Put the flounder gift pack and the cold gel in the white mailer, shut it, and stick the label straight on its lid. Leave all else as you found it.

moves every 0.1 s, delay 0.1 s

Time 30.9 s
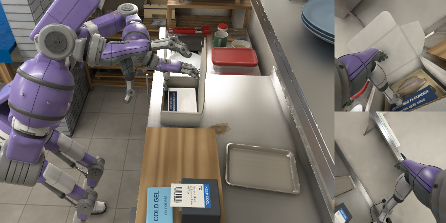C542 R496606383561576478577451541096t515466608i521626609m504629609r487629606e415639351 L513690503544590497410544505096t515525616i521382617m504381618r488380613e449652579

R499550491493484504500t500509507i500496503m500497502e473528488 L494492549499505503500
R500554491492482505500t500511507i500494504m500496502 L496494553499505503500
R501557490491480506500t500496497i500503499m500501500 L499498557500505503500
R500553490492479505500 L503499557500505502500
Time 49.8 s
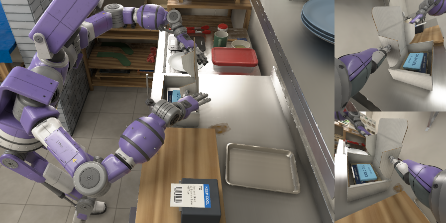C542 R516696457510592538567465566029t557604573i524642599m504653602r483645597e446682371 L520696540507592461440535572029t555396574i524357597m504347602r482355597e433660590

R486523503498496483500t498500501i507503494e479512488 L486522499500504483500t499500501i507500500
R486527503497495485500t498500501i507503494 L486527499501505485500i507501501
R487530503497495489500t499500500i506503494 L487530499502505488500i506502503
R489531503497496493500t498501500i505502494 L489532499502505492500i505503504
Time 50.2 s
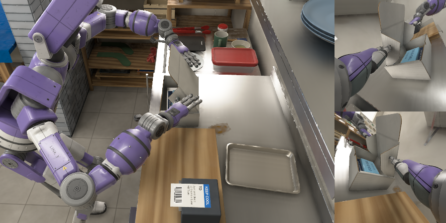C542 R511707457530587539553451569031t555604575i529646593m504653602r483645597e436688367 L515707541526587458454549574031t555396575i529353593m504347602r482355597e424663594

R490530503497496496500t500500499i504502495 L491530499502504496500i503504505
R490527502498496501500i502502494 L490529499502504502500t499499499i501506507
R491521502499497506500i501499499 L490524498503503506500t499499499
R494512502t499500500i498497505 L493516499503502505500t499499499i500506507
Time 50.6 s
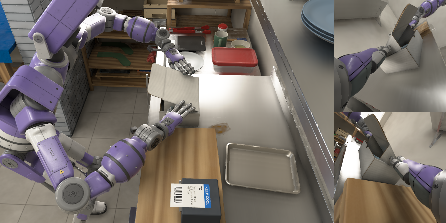C542 R507716457527588539551452571032t554604574i532648588m504654601r483645597e433691366 L512716541524587457457549576030t553396574i531353593m504347602r482355597e424667593

R497505501499499502500t500501500i497496508 Li499506507
Rt501500500i496496507 Li498506507m501501501
Rt500501500i496495507 Li498506507
Rt502499500i496496505m501498502 Li498507507m501501502
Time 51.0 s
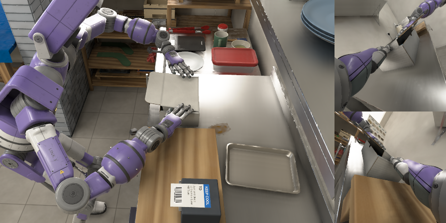C542 R506717457526588540551452572030t553605575i529646593m504654600r483645597e433691366 L511717541522588457457548576029t552395574i529355595m504347602r482355597e424667593

R501500500t503499500i496496506m501498503 L499502499i497507508
R503491500i497498503m501498503 L501492499m500500501
R505479499i498497504 L503481500i497506507
R506468495t502500499m501500500 L506469503m500500499
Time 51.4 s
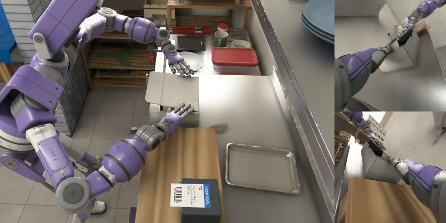C542 R507713457526588539551453572029t557604575i525643597m505652604r483645597e434690366 L512713541522588458457548577027t552395574i527360600m504347602r482355597e424666593

R507461490i501500500m500501499 L508462509
R506460485t501500500m500501498 L508461514t502501500i500497497
R505465483 L507465516t503501500i501495495m500501500
R504471485 L506472515i501496495m500501500
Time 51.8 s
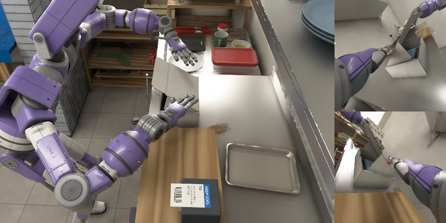C542 R510697451526588539551453572030t558603574i526643597m505653602r483645597e436682364 L515697546522588459457547577026t554395574i526359600m504350607r482355597e425662593

R503480489t499500500i501500499 L504480511m500496495
R502490494t498501500 L502490505i500499499e502494500
Re500495498 Li500499499
Rt499500500
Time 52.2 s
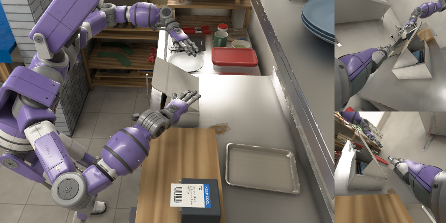C542 R511691448525589539551454572029t557604574i527643597m505653602r483645597e436680362 L517691549521588459457547577028t556396574i527356597m504349606r482355597e426660593

Lm500497496
Rt499500500 Lm500501500
hold
Lt506506498i498508509m500501501r502514513
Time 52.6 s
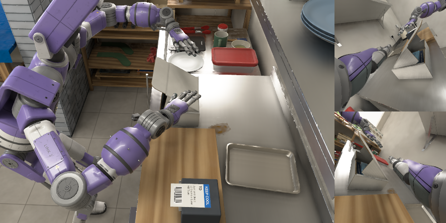C542 R511691448526589539551453572029t555604574i527643597m505653602r483645597e436679362 L517691549521588459457547577026t556396574i527357597m504353609r482356597e426660593

Lt510507498i497506507m499507506r503516514
Lt531518496i497506507m499511509r504517513
Lt541528492i498507506r503519511
Lt538531490i498508507m500502501r502519509
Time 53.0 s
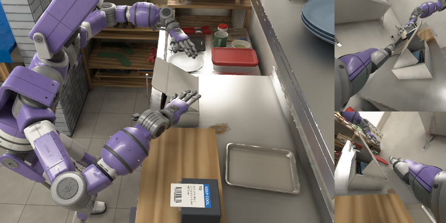C542 R511691448526589539551453572029t555604574i527643597m505653602r483645597e436679362 L517691549521588459457547577032t585412570i524365606m504366621r486376614e426660593

Lt527530489i499509508r501517508
Lt519529489i499507506
Lt514527489i499510507
Lt511526488i499513508
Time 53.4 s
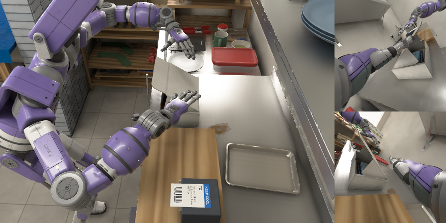C542 R511691448526589539551453572029t555604574i527643597m505653602r483645597e436679362 L516691549521588459457547577063t615450556i522376615m504368622r487393622e426660593

Lt508526488i499513507
Lt505523489i499514506
Li500509504
Lt501508496i500505502
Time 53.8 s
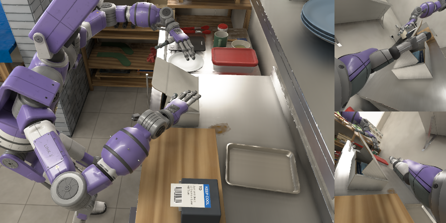C542 R511691448526589539551453572029t555604574i527643597m505653602r483645597e436679362 L516691549521588459457547577084t623479542i521393624m504368622r487393622e426660593

R497497503499498502500 L503499497501499501500
R491492508497495505500 L507498491503497503500
R485486514495492508500 L511498485505495506500
R479483520493489512500 L513497480506493508500
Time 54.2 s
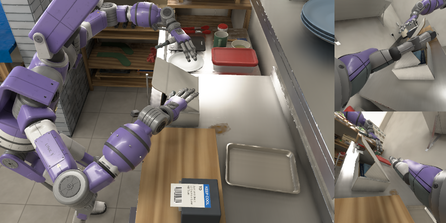C542 R507688452517592537549460577029t555604574i527643597m505653602r483645597e440677364 L519691545519591463451541577085t623481541i521394624m504368622r487393622e429659592

R474481523492487514500 L514496474507491508500
R472482524491486515500 L514497470508489509500
R471481524491486515500 L513502467508489510500
R471480524491486515500 L513509464508490510500
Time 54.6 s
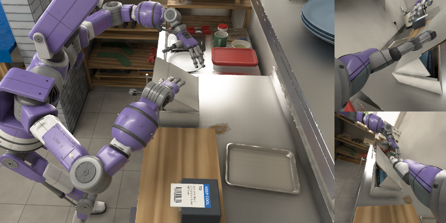C542 R494680461490596525538481590029t555604574i527643597m505653602r483645597e452670373 L525691533510597476435524572085t623481541i521394624m504368622r487393622e437656588

R471478525491486516500 L513515463508490510500
R471477526491486515500 L513518465508490509500e528490478
R472477526492486515500 L509517466508490509500
R474480526492486515500 L503513466508490509500
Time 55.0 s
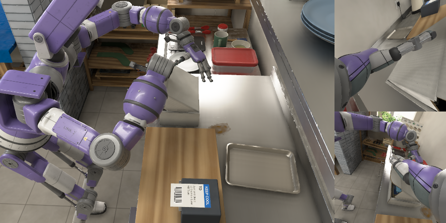C542 R478669473462592504517503599029t555604574i527643597m505653602r483645597e463661388 L530699516496599490422503562085t623481541i521394624m504368622r487393622e450652578

R478487524491486515500 L496510468507490509500
R485497520492487513500 L491507474506492507500
R489505517494489511500 L491509481505494505500
R494509511495493509500 L494511490502497503500
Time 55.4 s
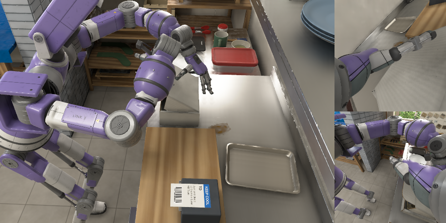C542 R472668480448584487499514599029t555604574i527643597m505653602r483645597e469658404 L527702507487599497416491554085t623481541i521394624m504368622r487393622e457649571

R497508506497496506500e503499510 L497510496501499502500
R499504503499498502500e501499503 Le501498499
L500501500500500500500
hold
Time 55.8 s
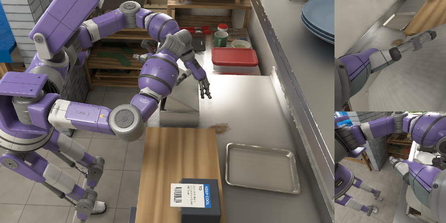C542 R471670481444581482494517598029t555604574i527643597m505653602r483645597e470658407 L526705506486599498416489553085t623481541i521394624m504368622r487393622e458649570

hold
R505508499 L496500501500500503500
R507516499 L492500501500500506500
R503519500500500498500
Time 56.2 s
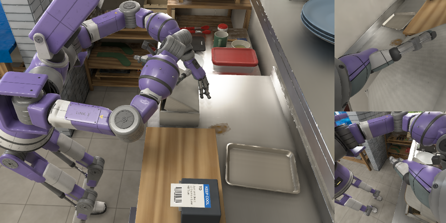C542 R472673481444581483494517598029t555604574i527643597m505653602r483645597e470660407 L524705506481598498416485553085t623481541i521394624m504368622r487393622e457649570

R497520500500500496500 L498500499
R494520500500500494500 Li500504502
R495521500499500493500 Li500509503
R497522500499500492500r498500500
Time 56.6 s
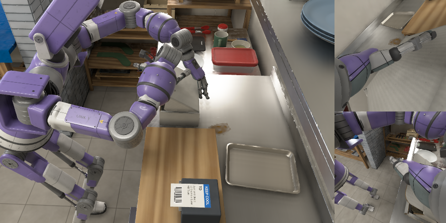C542 R471683481453586482495518598029t555604574i527643597m505653602r486645597e469664404 L524704506481598498416485553085t623481541i520395624m504368622r487393622e458649570

R498523500499501491500 Li501512504
R501523500499502490500r496500501 Li502509503
R505522500498502489500e497502492 Li503507502
R508522499498502489500r493499502e497501492 Li504506502
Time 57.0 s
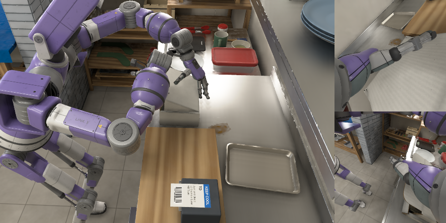C542 R470692481469593481496518598029t555604574i527643597m505653602r492645597e468667401 L524704506481598498416485552085t623481541i520395624m504368622r487393622e458649570

R512521499498503490500m499499502r489499502 Li505505502
R518518498498504491500r487500501 Li506504502
R523515497498505491500m498500501r485500501 Li506507503
R526511497498506492500m498500500r484499501 Li507512505
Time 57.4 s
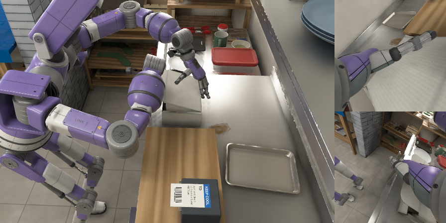C542 R475698481483597481496519598029t555604574i527643597m506653602r494645597e467668399 L525704506481598497415485551091t623481541i521383619m504368622r487393622e458648569

R528507497498507494500m498500500r482499501 Li507514506
R530505496498508494500m498500499r480498501
R528503496498509495500m498500500r479499500
R514502498499506496500r485499499 L496503501503505497500i504513506
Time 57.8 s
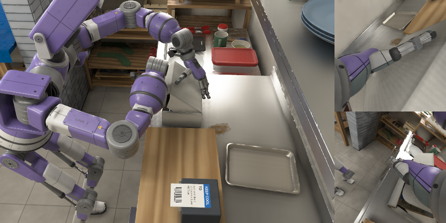C542 R485701480494598480501520598030t555604574i527643597m505654601r478644598e467667399 L525704506481598497416485552087t624480539i527388622m504368622r487393622e458648570

R505501500499504495500 L498503502506507494500i503509504
R502500500500503494500r493500499 L499504501507507493500t499502506i503509503
R501499500500503493500r497501498 L499505501508507492500t498505513i503508503
R501500500500503493500r498501498 L498506501508507491500t495507521i503508502
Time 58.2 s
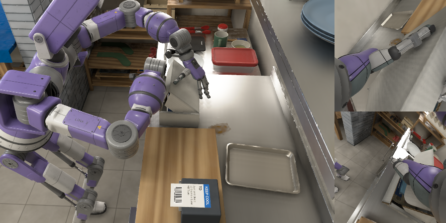C542 R486702480503598478505522598030t555604574i527643597m505654602r475643599e467667398 L525704507491599507419489557085t624480535i529393624m504368621r487393622e458647570

R500500500501502493500r499501498 L497506501508507490500t494506524i504508503
R499499500501502493500r499501497 L497506501509506490500t495500520i504509503
R497499500501502493500r498502497 L498506501509506490500
R497500500501501494500r497501498e498496494 L498507501509506491500
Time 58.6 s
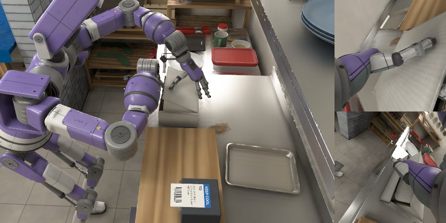C542 R485703480512597479507521598029t555604574i527643597m505654602r479644598e467667396 L526704507505598517421494562087t621483551i531394624m504368621r487393622e457647571

R496500499500501495500r497502498 L497508501509505492500
R490496495r498501498 L497509501507504493500t502501492i503509503
R483493489 L497510502505503494500t501503493i504510503
R484490479501501501500r503500501 L497510502504502494500t501503493i503510502
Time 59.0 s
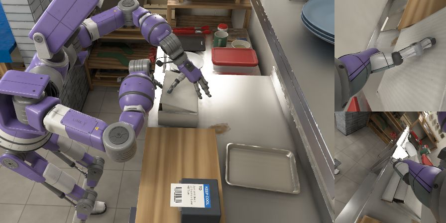C542 R480701478516596478508520598029t555604574i527643597m505654602r477645596e465665393 L527704507515596522423498564086t622483546i531396625m504367621r487393622e456647572

R488488470500501504500r505500501 L497510501504502494500t500500494
R491488466500501505500 L498512502504501493500t500494498e498502503
R494488466500500505500 L500508501504501492500t500488500
R498488465500500505500r501500500 L500506501504501492500
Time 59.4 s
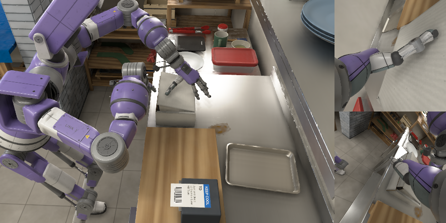C542 R476695462509597479507520598029t555604574i527643597m505654602r482645597e459664381 L527706507527593525424504565077t623479536i532408628m504367621r487393622e455648573

R502488465500500506500 L500506500503501492500
R503488466500500506500 L500507501502500492500t501500500i501502500
R504488467500500505500e483492481 L500507501502500492500t501499495
R503490471500500505500 L500507501502500493500t500498495
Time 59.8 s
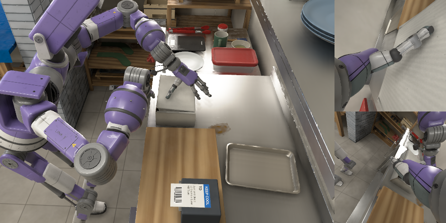C542 R477691449503598480506520598029t555604574i527643597m505654602r482645597e451662371 L527707508536590526425511565073t624477532i532410628m504367621r487393622e454650574

R502493478 L499505500502500495500t499497499i501499500
R502496488500500502500 Lt499495506
Lt499492512
hold
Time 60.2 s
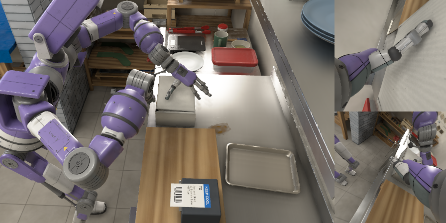C542 R477689443499598480505520598029t555604574i527643597m505654602r482645597e448661367 L527707508539588526426514565071t624474529i532409628m504367621r487393622e453651575

hold
hold
L500505500502500496500
L500506500502500494500
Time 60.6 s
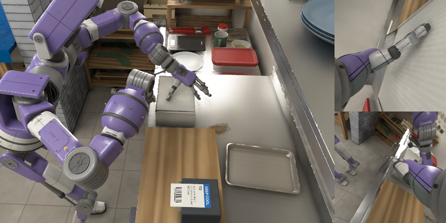C542 R477689443499598480505520598029t555604574i527643597m505654602r482645597e448661368 L527708508540588526426515566067t623471534i532409628m504367621r487393622e453652575

hold
hold
hold
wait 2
L499491500
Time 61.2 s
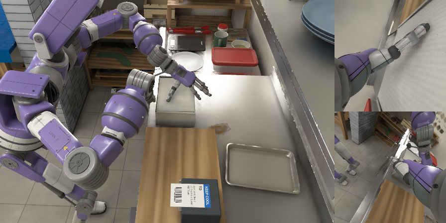C542 R477689443499598480505520598029t555604574i527643597m505654602r482645597e448661368 L527708508543587525426517566067t623470533i532408628m504367621r487393622e453653575

L499478500
L500472500t500513506
R499500500 L500475500t501513503
L500484500500500499500
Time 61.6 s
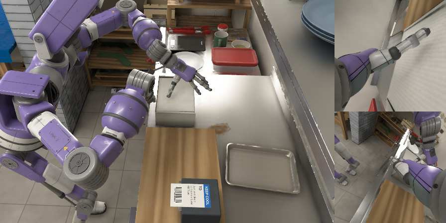C542 R477689443499598480505520598029t555604574i527643597m505654602r482645597e448661368 L527698507543586527426517566075t623478541i533409628m504367621r487393622e452648576

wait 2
L501500500
hold
Rt511492505i498496506m500492508r500498502 L500500500
Rt523467521i493485516m499458524r501478517
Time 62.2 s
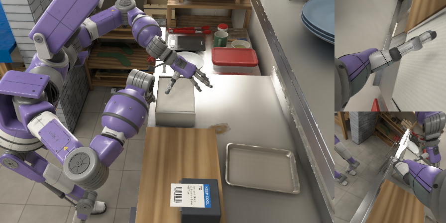C542 R477689443499598480505520598030t556604574i527643597m505654602r482645597e448661368 L527696508544586527427517566078t623481541i533409628m504367621r487393622e452648576

Rt514438538i490474521m500410510r504427519
Rt479415544i491469520m501406471r507403483
Rt442415529i495477512m502438452r507425454
Rt446445512r504470455
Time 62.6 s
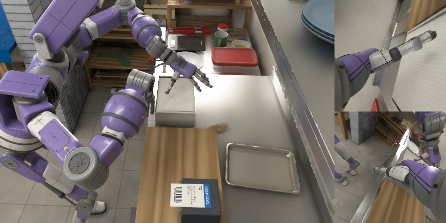C542 R477689443499598480505520598048t550516624i516610622m505547590r489545590e448661368 L527696508544586527427517566078t623481541i533409628m504367621r487393622e452648576

Rt467471499m501496488r501495480
Rt488490497m501499494r500499493
Rm500500496r500500496
hold
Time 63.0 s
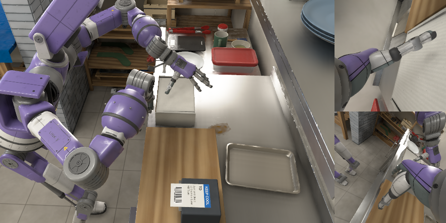C542 R477689443499598480505520598071t516489623i515606623m506543576r490540569e448661368 L527696508544586527427517566078t623481541i533409628m504367621r487393622e452648576

hold
Rr500500499
hold
Lt499499505i498502500m500498498
Lt486496535i493508501m500519508r500507501
Lt458490555i488521501m500562502r500539496
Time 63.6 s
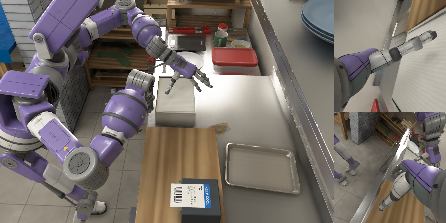C542 R477689443499598480505520598072t515488623i515606623m506543574r490540566e448661368 L527696508544586527427517566076t623481545i532411628m504368622r487394622e452648576

Lt431482548i487533498m502584471r502563470
Lt421479512i492532496m503562446r503553449
Lt442484485i497519496m502524457r503525454
Lt470493482i500510497m501503479r501504474
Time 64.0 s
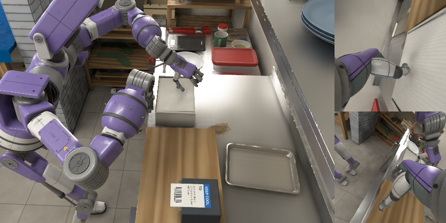C542 R477689443499598480505520598072t515488623i515606623m506543574r490540566e448661368 L527696508544586527427517566000t533457592i517448626m506456582r490460576e452648576

Lt489499490m500500493
Lt496499496i499500500r500499496
Lt499499497i500498501
Lt499499497i500498501
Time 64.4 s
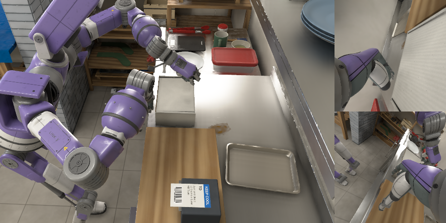C542 R477689443499598480505520598072t515488623i515606623m506543574r490540566e448661368 L527696508544586527427517566000t522457583i517453624m506456575r490460567e452648576

hold
hold
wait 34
R501499490504503498500t500507502i500492502 L499498505496503502500e493496506
R503497479509506495500t500513502i500486502 L498495510492506505500
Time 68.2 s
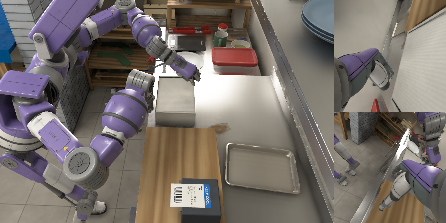C542 R477689443499598481506519598071t515488623i515605624m506543574r490540566e446661366 L527697508544586526427517566000t521456580i518452625m506456575r490459566e451647577

R503497475510507493500t500516501i500483501 L497494511490507505500
R502499484505504495500i500487500 L498496506494504503500
Rt500509499i500488500
R501500501t500511500i500487500
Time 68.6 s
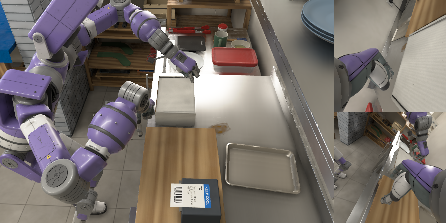C542 R479688435506599491514509599043t516506624i515584625m506543574r490540566e436662359 L526695511540591514431520569000t521456580i518452625m506456575r490459566e446647581

Rt500513500i500488500
Rt500512500i500488500 L499500500
Rt500509500i500495500
Rt500509500i500495500
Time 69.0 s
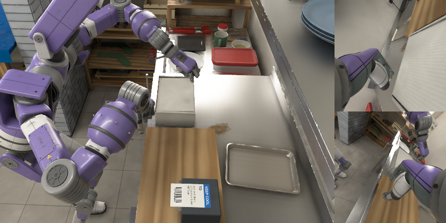C542 R479688435505599490514509599022t515520624i516570625m506543574r490540566e437662359 L526695511540591514431520569000t521456580i518452625m506456575r490459566e446647581

Rt500503499i500493499
Rt500499500i499500500
Rt499503500i499499500
Rt501515497i502486496m500500499r500500499
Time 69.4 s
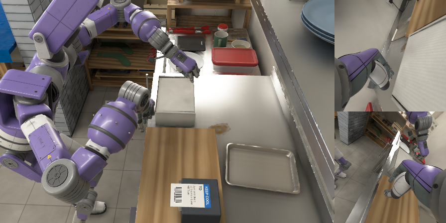C542 R479688435505599490514509599017t515523624i515568625m506543574r490540566e437662359 L526695511540591514431520569000t521456580i518452625m506456575r490459566e446647581

Rt500501500i500499500
R501499493502502497500t500502500i500498500m500501500r500501500 L499499503497502502500
R503499481506506494500t499495502i498507502m500500501r500500501 L498496508492505504500
R504499470507509488500i499504501 L497494513488509507500
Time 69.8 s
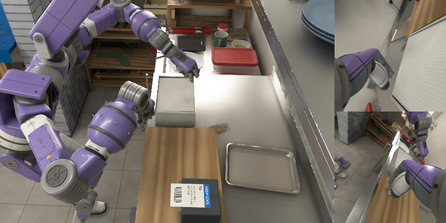C542 R479688434508599492516506598010t515529624i516563625m506544574r490540565e431662356 L526695511538592510432521570000t521456580i518452625m506456575r490459566e444647583

R505499463504511483500t500498500 L496493515484511508500
R507499462499512481500 L497492516482512509500
R508500462493511480500 L498493517481513510500
R507500465487508480500 L498493516481513510500e497528503
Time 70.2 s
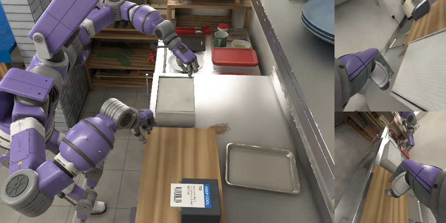C542 R483687418532595492533497594013t515527624i515567626m506543575r490540566e409658347 L524692517527595483440530574000t521456580i518452625m506456575r490459566e438650587

R507501466483506481500 L497493517481514510500
R507502470480504483500 L497493517481514510500
R506502473479501486500 L497492514483512509500
R506502473478499487500 L497494512486510507500
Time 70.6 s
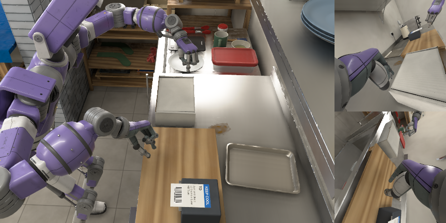C542 R487687403554577466540511591013t515527624i515567626m506543575r490540566e399655346 L522688524507588453450544575000t521456580i518452625m506456575r490459566e440660586

R506502474477497489500 L498495510489508505500e509513493
R505503475476496490500 L499497507493505504500e507512494
R505502476475494491500 L499499503497502502500
R504501477476492492500
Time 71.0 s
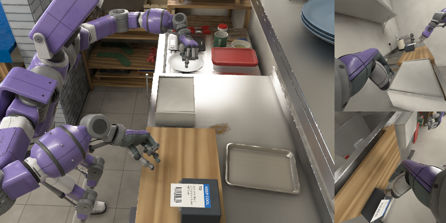C542 R490687391568551447540535585013t515527624i515567626m506543575r490540566e395654346 L521686527496580441454551573000t521456580i518452625m506456575r490459566e442664584

R502502476477491494500
R500502477476489495500
R499501480477488495500
R498502481478487496500e479490502
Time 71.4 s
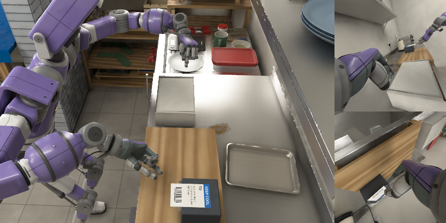C542 R492687381580524445532560573013t515527624i515567626m506543575r490540566e388649346 L521686527496580441454551573000t521456580i518452625m506456575r490459566e442664584

R497503482478486497500e479490503
R498503483479484497500e480488504
R499504483480484498500
R499503483480483498500
